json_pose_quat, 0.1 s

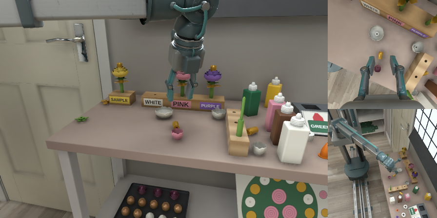R 654 483 904, -16 31 -94, 88 48 0, 40. Base. Camera 737 -37 1077, -22 90 -38, 97 23 -1
{"arm": {"position": [0.654, 0.483, 0.904], "rotation": [0.151, -0.501, -0.847, -0.092], "gripper": 0.040}, "base": [0.000, 0.000, 0.000]}

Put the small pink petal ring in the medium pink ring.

{"arm": {"position": [0.658, 0.438, 0.885], "rotation": [0.155, -0.455, -0.873, -0.079]}}
